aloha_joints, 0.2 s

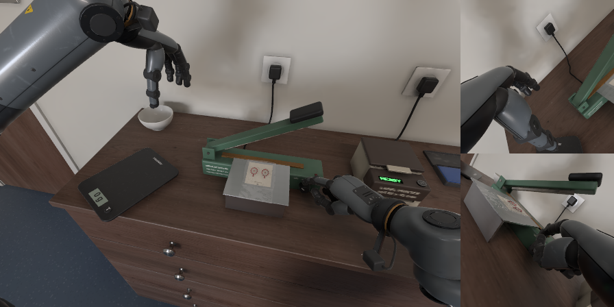R joints 38 94 -69 138 -11 -21 91, 483 -124 888, 34 25 -91, 74 53 42, 0, tips 35 77 94, 29 107 122, 6 40 65, -13 37 59. L joints 49 74 -13 124 78 -94 42, 534 238 1111, 0 0 -100, -98 19 0, 87, tips 17 5 124, 28 -97 125, 6 -99 125, -17 -99 121. Torso joints 562. Camera 132 19 1324, 73 16 -67, 22 -98 0
[0.856, 1.294, -0.225, 2.165, 1.356, -1.646, 0.728, 0.91, 0.017, 0.005, 0.124, 0.028, -0.097, 0.125, 0.006, -0.099, 0.125, -0.017, -0.099, 0.121, 0.663, 1.637, -1.202, 2.408, -0.189, -0.362, 1.592, 0.00, 0.035, 0.077, 0.094, 0.029, 0.107, 0.122, 0.006, 0.040, 0.065, -0.013, 0.037, 0.059, 0.562]

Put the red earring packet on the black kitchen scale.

[0.823, 1.273, -0.201, 2.200, 1.397, -1.612, 0.645, 0.85, 0.017, 0.003, 0.124, 0.028, -0.096, 0.125, 0.006, -0.097, 0.125, -0.018, -0.097, 0.121, 0.434, 1.788, -0.936, 2.378, -0.409, -0.152, 1.856, 0.00, 0.035, 0.077, 0.095, 0.029, 0.110, 0.121, 0.006, 0.040, 0.065, -0.013, 0.037, 0.059, 0.562]
